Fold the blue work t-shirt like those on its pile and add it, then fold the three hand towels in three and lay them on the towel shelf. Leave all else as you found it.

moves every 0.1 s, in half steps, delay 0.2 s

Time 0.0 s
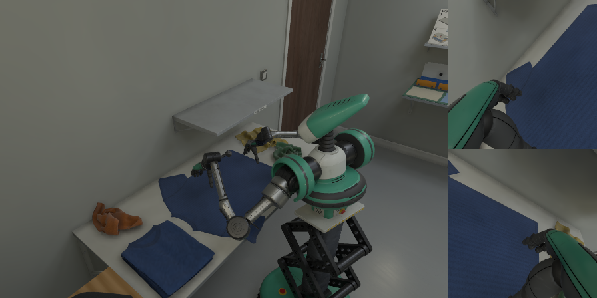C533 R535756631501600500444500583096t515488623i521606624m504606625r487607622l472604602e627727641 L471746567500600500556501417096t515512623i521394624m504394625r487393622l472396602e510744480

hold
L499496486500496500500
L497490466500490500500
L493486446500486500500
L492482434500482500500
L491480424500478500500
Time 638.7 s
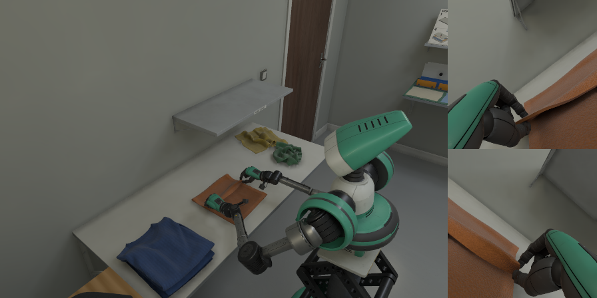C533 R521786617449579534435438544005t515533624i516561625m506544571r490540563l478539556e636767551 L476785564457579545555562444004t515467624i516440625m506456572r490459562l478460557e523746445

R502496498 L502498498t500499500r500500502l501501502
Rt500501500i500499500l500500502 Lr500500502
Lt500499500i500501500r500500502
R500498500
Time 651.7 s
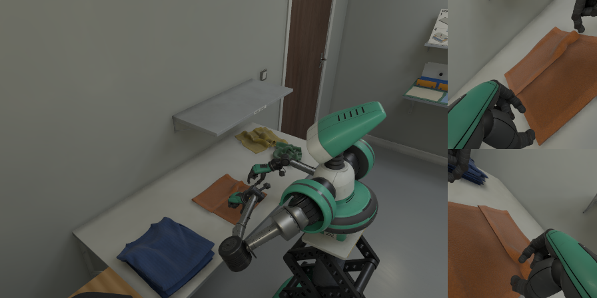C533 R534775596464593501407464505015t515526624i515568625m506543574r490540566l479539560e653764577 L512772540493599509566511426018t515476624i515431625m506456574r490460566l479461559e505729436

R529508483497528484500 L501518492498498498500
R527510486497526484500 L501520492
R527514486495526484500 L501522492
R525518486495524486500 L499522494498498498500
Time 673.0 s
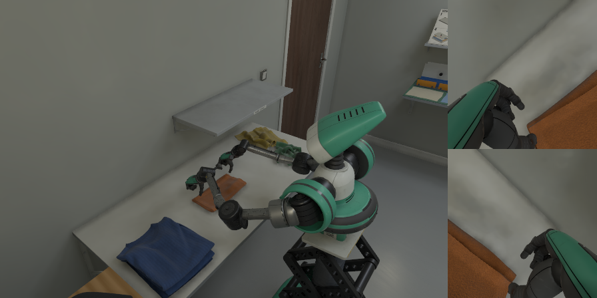C533 R497777631495600503415494553029t515517624i515577625m506544574r490540566l479539560e598740590 L458777582496600504572505431028t515483624i515423625m506457574r490460566l479461559e505728483

R547494460502500504500 L551494463504500502500
R549498460502500504500 L553498461504500504500
R546504458502500504500e558530497 L553502461502500504500
R545508460502500504500 L549510464502500502500
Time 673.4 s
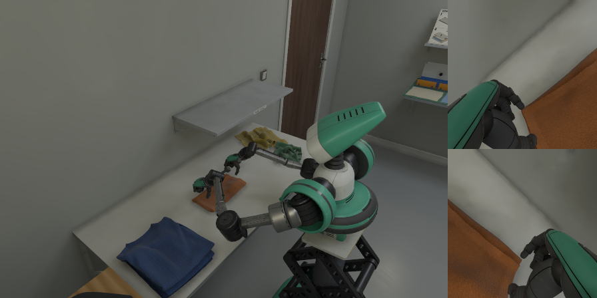C533 R506775623492600505415490553029t515516624i515577625m506544574r490540566l479539560e610750590 L468775575493600507572510431029t515483624i515423625m506457574r490460566l479461559e502730471

R541514462 L545514468
R537516467500500502500 L540518472502500502500
R532516473 L532516477
R524514480502500502500 L526514482
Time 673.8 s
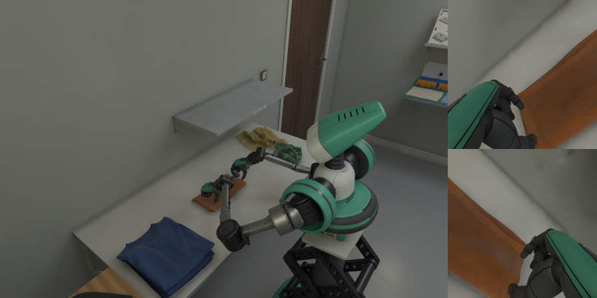C533 R515778615489599507416487552029t515516624i515577625m506544574r490540566l479539560e621756589 L478777567491599509572512432029t515483624i515422625m506457574r490460566l479461559e503733461

R513508489 L515508489
hold
R500500500 L500500500
hold
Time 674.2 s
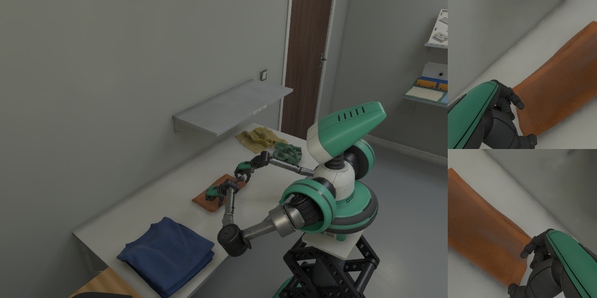C533 R519780612488599508416486552029t515516624i515577625m506544574r490540566l479539560e627759587 L482780564490599509572513432029t515483624i515422625m506457574r490460566l479461559e504735457

hold
hold
R500506500 L500504500
R500512500 L500512500
R500518498498500498500 L500518500
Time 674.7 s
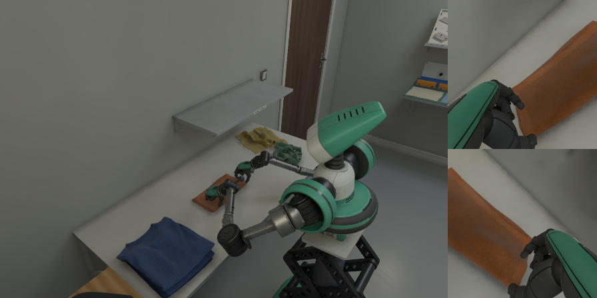C533 R519780612488599508416486552029t515516624i515577625m506544574r490540566l479539560e627759587 L482780564490599509572513432029t515483624i515422625m506457574r490460566l479461559e504735457

R500520498 L498520500
R498522496 L498524500e500500502
R498522496 L498524500498500498500
R498522498 L498522500
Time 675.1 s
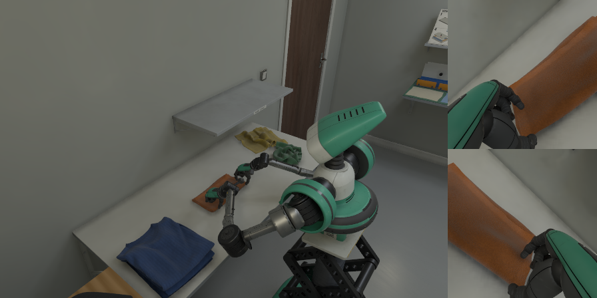C533 R519784611489599507416487552029t515516624i515577625m506544574r490540566l479539560e627759586 L482784564491599509572513432029t515483624i515422625m506457574r490460566l479461559e504736457

R500522498500500498500 L500522500
R500518498 L500520500
R500514498 L500514500
R500510498 L500508500
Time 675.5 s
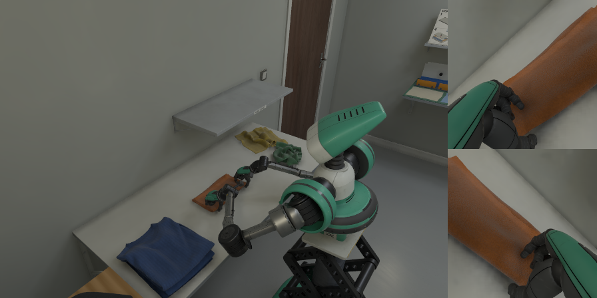C533 R518788611490599507416488553030t515516624i515578625m506544574r490540566l479539560e628760585 L482789564491599508572512432029t515483624i515422625m506457574r490460566l479461559e505736458

hold
Li500501500
Ri500498501
R500508498t500503500i500497500 L498506500t500496500i500503500
R498508500t500505500i500495500 Lt500495500i500505500
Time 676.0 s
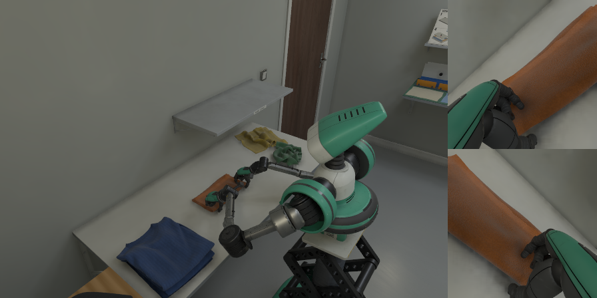C533 R518789611489599507416487553030t515516624i515578625m506544574r490540566l479539560e628760585 L482789564491599509572512432029t515483624i515422625m506457574r490460566l479461559e505737458

Ri501495500 L496506502
R496508500t500504500i501495500 L496506502t500495500i500505500
R496510500t501503500i501495500 L496506502t500496500i500505500
R496510500t500503500i500495500 L496506502t500496500i500505500
R498510502t500503500 L494508503t500496500i501505500
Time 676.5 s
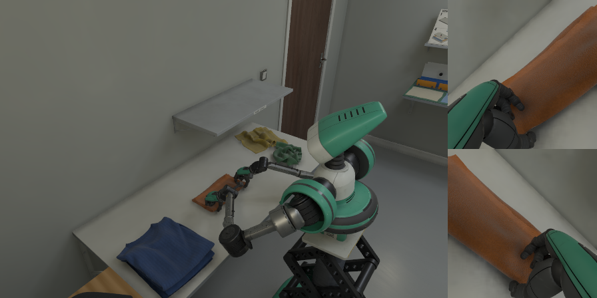C533 R518789611489599508416487553024t515521624i514575625m506544574r490540566l479539560e627760585 L481789565491599509572512432023t515479624i514425625m506457574r490460566l479461559e505737458

R496510502t500503500i501495500 L496508502t500496500i501506500
Rt500503500i501495500 L496508502t500496500
R496512502t500503500i501495500 L496508502t500495500i500505500
Rt500504500 L496508502t500495500i500506500
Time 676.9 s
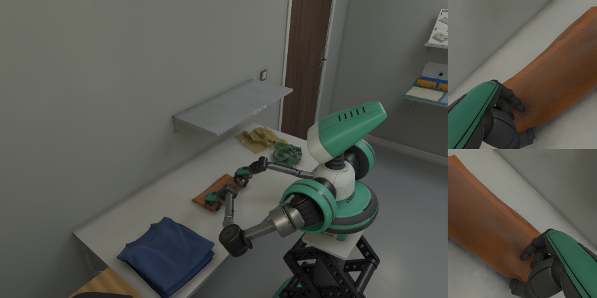C533 R517789612489599508416486553018t515524624i514572625m506543574r490540566l479539560e626760585 L481790565491599509572513432016t515474625i515429626m506457574r490460566l479461559e505737459

R496512500i501495500 L496510502t500495500i500506500
R496512500t500504500 L496510502t500495500i501506500
R496512502t499504500i500495500 L496510502t500495500i501507500
R496514502t499504500 L496510502t500494499i501507499
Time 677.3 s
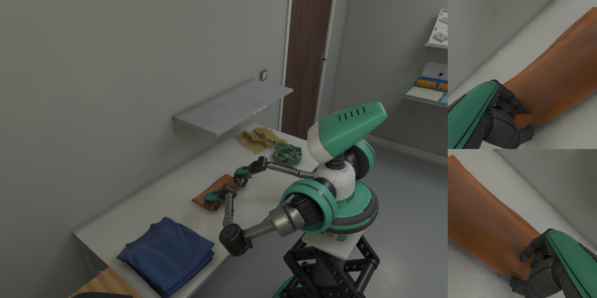C533 R516789612489599508416486553015t515527624i515569625m506543574r490540566l479539560e626760585 L480789566491599509572513432010t515470625i515432626m507457574r490460566l479461559e505737459

R496514502t500505500i501495500 L496512502t499493499i500503499
R496514500t500505500i501495500 L496512502t500496499i501504499
R496516500t500506499 L496512502t500487496i502514496m500500499r500500499l500500499
R496516502t500506499i501495500 L494512503t501478491i504524492m500500497r500500497l500500498
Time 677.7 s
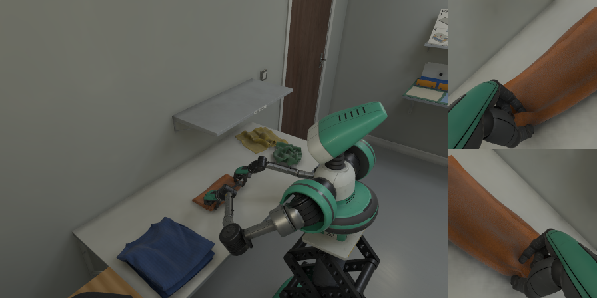C533 R515789612489599508416486553010t515530625i515566625m506543574r490540566l479539560e625759585 L479789567491599509572513432007t516468625i515435626m506457574r490460566l479461559e505737460

Ri501495500 L496512502t502472487i506530487l501500497
Rt499505500i500495500 Lt501477489i505526488m500500497r500500497
Ri500501500 Lt501478490i505525489m500500497r500500497l501499497
Rt499506500 Lm500500497
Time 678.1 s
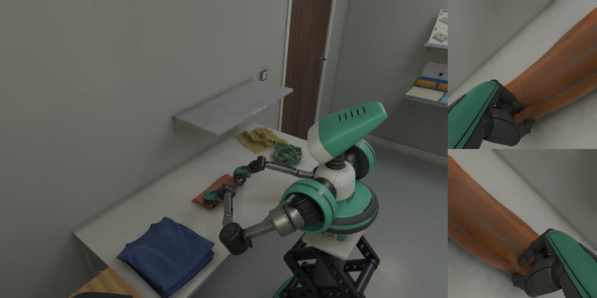C533 R515789613488599508416486553004t516534625i515562626m506544574r490540566l479539560e624759585 L479789567491599509572513432000t517460623i516440625m507457571r490460563l479461558e505737461

Rt500507498i501492498 Lm500500497r500500497l500500498
Rt501517493i503481494m500500497r500500497l500500498 Li505526489m500500497r500499497l500500498
Rt502526488i505472489l501500497 Lm500500497l500500498
Rt502526487i505471487m500500497r500500497 Lm500500497r500499498l500499498
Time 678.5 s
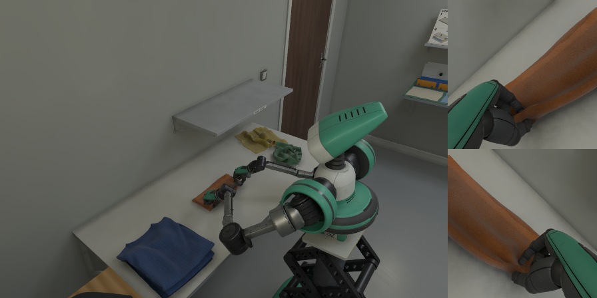C533 R515789613488599508416486553003t516536625i515563625m506544575r490540566l479539560e624759585 L479789567491599509572513432000t517459623i516440625m507456568r490460560l479460555e505737461

Rm500500497r500500497l501501497 Lt501477489i505526488m500500497r500499498
Rm500500497r500500497 Lm500499498l500499499
Rt501523489m500500497r500500497l500500498 Lr499499499l500499499
R500510498498500498500m500500497r500500497l500500498 L500506498m500499499r499499499
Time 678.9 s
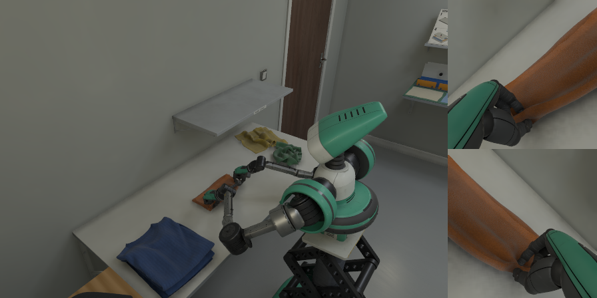C533 R515789613488599508416486553000t517541623i517560625m506544571r490540563l479540556e624759585 L479789567491599509572513432000t517460623i516441625m507456564r490459557l479460552e505737461

R500502498500500500500m500500497l500500498 L498498498500500502500l500499499
R500490500502498504500m500500497r500501497l500501498 L496488498504500504500r500499499
R500478502503498506500m500500497l500501498 L496476500507500505500
R500468502505500508500t501524489m500500497 L496466500507500507500
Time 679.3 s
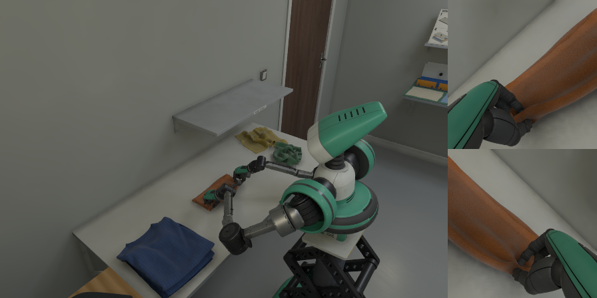C533 R515788613488599508416485553000t517540623i517559625m506544567r490540559l479540554e624759585 L479789567490599509572514432000t517460623i516441625m507455563r490458556l478459551e505737461

R498464502505500508500m500501498r500501499l500501499 L498462502507500507500
R498466504505500508500l500501499 L498464500507500507500
R498466504505500510500m500501499r499501499 L496466500507500507500
R500470504505500508500r499501499 L496472500507500507500
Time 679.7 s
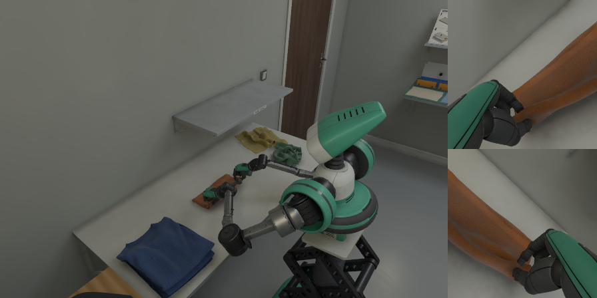C533 R514783613483598511417480552000t518541623i517559625m507544563r490541557l478541552e626759585 L478783568486598514571520432000t517459623i516441625m507455563r490457556l478458551e505736458

R500476502505500506500 L498476500505500506500
R498486500502500504500r500501499 L500486500
L500494500502500502500
R500498500
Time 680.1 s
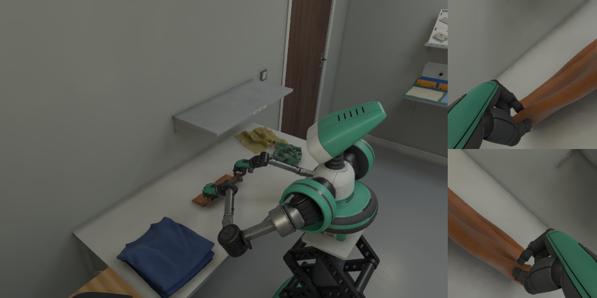C533 R514776614478596514418474551000t518541623i517559625m506545563r490542556l478542551e627759586 L477777568481596518570526433000t517459623i516441625m507455563r490457556l478458551e504735457

hold
hold
hold
hold
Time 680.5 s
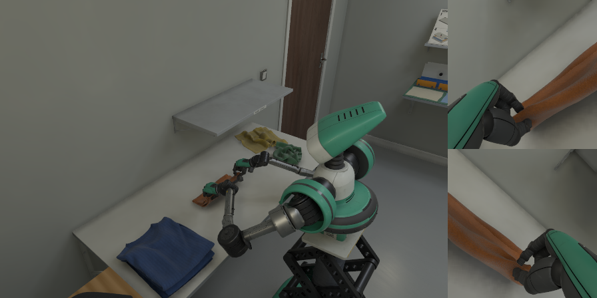C533 R514776614477596514418473551000t518541623i518559625m506545563r490543556l478542551e627759586 L477776568480596519570527434000t517459623i516441625m507455563r490457556l478458551e504735456

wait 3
R500490498502500504500 L500488500502500502500
R502476498505500506500 L500476500504502504500e493488493
R502466500505502508500 L502466498507502505500
R502462500507502507500 L502462498507502507500
R502458500507502509500 L502456498509500509500
R504454498507500511500e509496507 L502454498509500509500
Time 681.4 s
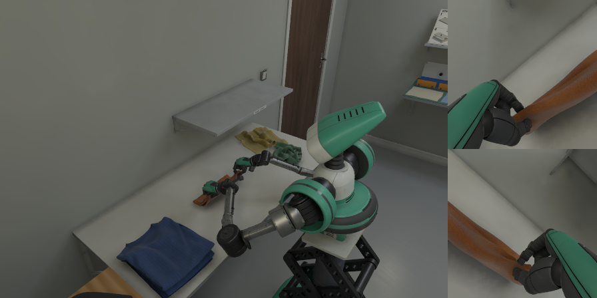C533 R514772614474595517420469551000t518541623i518559625m506545563r490543556l478542551e627759586 L477772568478595522568531434000t517459623i516441625m507455563r490457556l478458551e503733455

R504450498507502511500e509496507 L504450498509502509500
R504448498507502513500 L502446498511502511500
R504444498509502513500i504472487 L502442498511502511500
R504442498509502513500 L504442498511502511500
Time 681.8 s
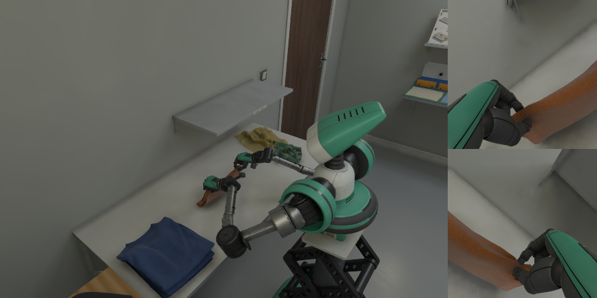C533 R514762614467592522423461550000t518542623i518560625m506545563r490543556l478542551e629759587 L477762568472592528566539435000t517459623i516440625m507455563r490457556l478458551e503732453

R504436498509502513500i504472487 L504438498511502513500
R506434497509502513500 L502436496511502513500t501478490e495484486
R508432495509500513500 L504432496511502511500e493480489
R508432495507500511500 L506432495511500509500e493482493
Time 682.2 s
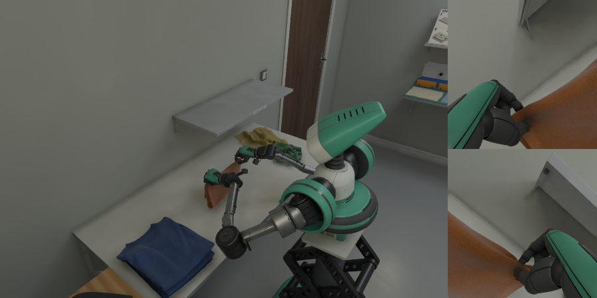C533 R514750614459587528428450548000t516542623i516560626m507545562r490543556l478542551e629759588 L478750568465587535561550438000t517459622i516440625m507455563r490457556l478458551e502730450

R509430493507500511500 L510430495511500509500
R511428493507500511500 L509428493509500509500
R513428491507500511500 L511426491509500509500
R515426491507500511500 L513426491509500509500i505528487
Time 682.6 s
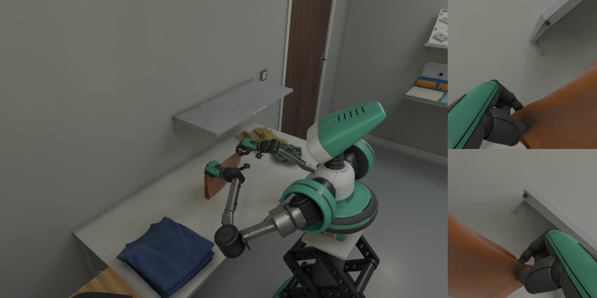C533 R516736613451581533433441545000t517542623i516560626m507545562r490543556l478542551e628757589 L478736567459581542557559442000t517458622i516440625m507455563r490457556l478458551e501726448

R515426491507500511500 L511426491511500509500
R513424491509500511500i505471486e485482517 L511426493511500509500e492478501
R509426493509500511500e483480518 L510426495509500509500
R507426493507500511500 L510426495509500509500
